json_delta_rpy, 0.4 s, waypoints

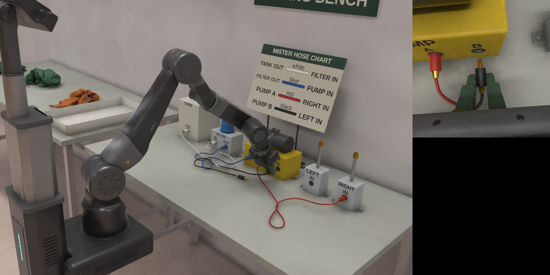R 702 -168 53, 51 1 -86, 1 -100 0, 14. Base. Camera -524 -1097 774, 64 68 -36, 74 -67 3

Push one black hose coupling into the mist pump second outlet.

{"arm": {"position": {"x": -0.6, "y": 1.5, "z": 0.2}, "grip": 0.00}}
